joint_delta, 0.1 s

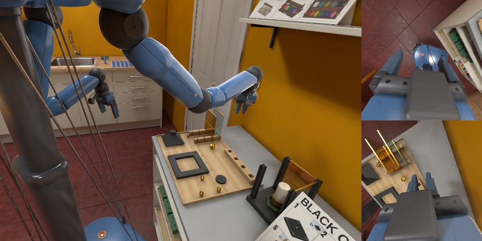R joints 17 41 67 15 -96 -53, 691 -344 235, 26 18 -95, 63 -78 2, 23. L joints 6 -27 138 0 -99 0, 303 239 157, 21 2 -98, 10 -99 0, 94. Torso joints 831. Base. Camera -258 -640 671, 72 51 -48, 60 -79 6

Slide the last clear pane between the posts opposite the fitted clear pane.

R450520451493514480500 L501500500500500499500 B500500500
